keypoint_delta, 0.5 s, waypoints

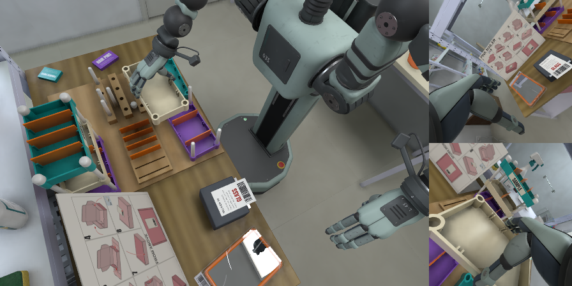R -130 579 457, 0 100 1, -83 1 -55, 81, tips 13 -22 98, 18 96 100, 4 96 101, -10 96 99. L 299 458 71, 0 100 0, 84 0 54, 81, tips 13 10 103, 18 -89 104, 3 -89 105, -11 -90 102. Base. Camera 1576, 7 90 44, 100 -8 0

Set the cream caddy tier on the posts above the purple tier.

R601505462501499500499500502t497517506i500480506m500490502r500492503 L501500499 B500500500
